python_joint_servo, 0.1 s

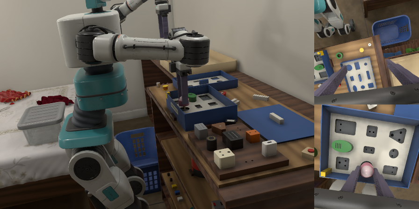R joints 84 22 -89 113 -96 91 86, 360 -38 89, 0 0 -100, 8 -100 0, 42. L joints 112 75 -82 107 105 -115 36, 369 392 290, 0 0 -100, 0 100 0, 128. Torso joints 352. Base. Camera 132 -1187 510, 10 93 -35, 99 -14 -10
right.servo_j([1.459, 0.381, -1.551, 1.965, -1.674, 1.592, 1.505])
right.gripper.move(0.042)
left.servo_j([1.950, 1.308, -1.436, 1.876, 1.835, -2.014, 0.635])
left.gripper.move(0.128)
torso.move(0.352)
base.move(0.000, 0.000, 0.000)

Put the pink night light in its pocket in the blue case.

right.servo_j([1.456, 0.381, -1.554, 1.964, -1.678, 1.589, 1.504])
right.gripper.move(0.033)
